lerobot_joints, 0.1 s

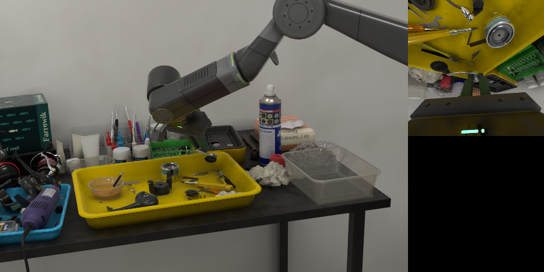R joints -60 81 35 -34 80 121, 556 514 802, 37 -45 -81, 77 64 0, 13. Torso joints 463. Camera -815 818 1267, 93 -21 -30, -23 -97 -4
{"j1.pos": -60.2, "j2.pos": 81.4, "j3.pos": 34.7, "j4.pos": -33.6, "j5.pos": 79.6, "j6.pos": 121.4, "grip.pos": 12, "t1.pos": 462.9}

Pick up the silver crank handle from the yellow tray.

{"j1.pos": -60.0, "j2.pos": 79.7, "j3.pos": 35.0, "j4.pos": -27.7, "j5.pos": 77.9, "j6.pos": 121.0, "grip.pos": 0, "t1.pos": 463.0}
